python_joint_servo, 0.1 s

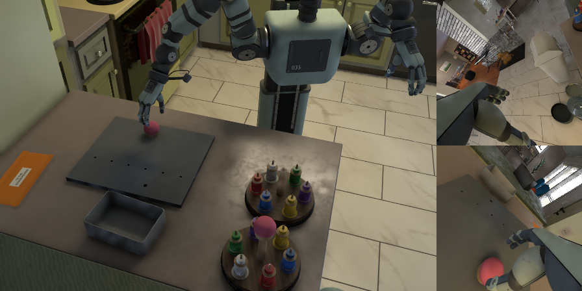R joints 153 11 -77 128 -40 3 -16, 292 -540 96, 1 0 -100, 76 -65 1, 65, tips 12 0 104, 20 78 105, 6 78 105, -8 34 55. L joints 169 22 49 111 67 -28 2, 445 167 281, 0 0 -100, -96 -29 0, 81, tips 13 10 103, 18 -89 104, 3 -89 105, -11 -90 102. Torso joints 718. Base. Camera 1383 -436 910, -75 7 -66, 9 100 0
right.servo_j([2.675, 0.186, -1.351, 2.231, -0.707, 0.058, -0.286])
right.gripper.move(0.065)
right.move_thumb(0.012, 0.000, 0.104)
right.move_index(0.020, 0.078, 0.105)
right.move_middle(0.006, 0.078, 0.105)
right.move_ring(-0.008, 0.034, 0.055)
left.servo_j([2.954, 0.392, 0.851, 1.942, 1.165, -0.482, 0.028])
left.gripper.move(0.081)
left.move_thumb(0.013, 0.010, 0.103)
left.move_index(0.018, -0.089, 0.104)
left.move_middle(0.003, -0.089, 0.105)
left.move_ring(-0.011, -0.090, 0.102)
torso.move(0.718)
base.move(0.000, 0.000, 0.000)

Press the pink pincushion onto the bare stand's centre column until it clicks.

right.servo_j([2.661, 0.233, -1.383, 2.213, -0.726, 0.075, -0.307])
right.gripper.move(0.066)
right.move_index(0.020, 0.079, 0.105)
right.move_ring(-0.008, 0.034, 0.056)
left.servo_j([2.953, 0.393, 0.850, 1.943, 1.164, -0.480, 0.029])
